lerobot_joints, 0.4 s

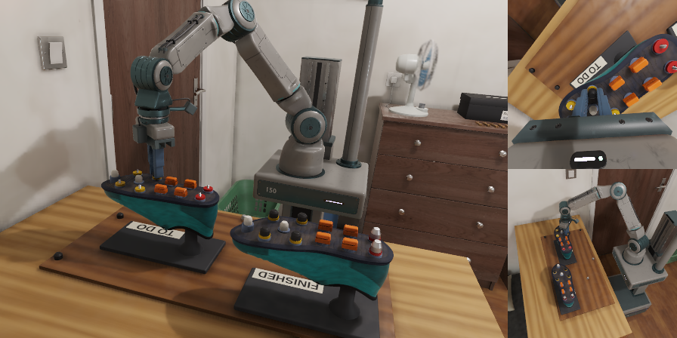R joints 65 36 50 94 -30 65 -152, 511 -266 1011, -2 0 -100, 57 82 -1, 16. Torso joints 516. Base. Camera 1203 182 1334, -89 -27 -36, -31 95 6
{"j1.pos": 64.6, "j2.pos": 36.0, "j3.pos": 49.5, "j4.pos": 94.3, "j5.pos": -30.1, "j6.pos": 64.7, "j7.pos": -152.1, "grip.pos": 15, "t1.pos": 516.1, "forward.pos": 0.0, "left.pos": 0.0, "turn_left.pos": 0.0}

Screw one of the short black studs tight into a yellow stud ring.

{"j1.pos": 57.3, "j2.pos": 31.7, "j3.pos": 37.2, "j4.pos": 94.7, "j5.pos": -21.4, "j6.pos": 61.3, "j7.pos": -108.0, "grip.pos": 0, "t1.pos": 516.0, "forward.pos": -0.1, "left.pos": 0.0, "turn_left.pos": 0.0}
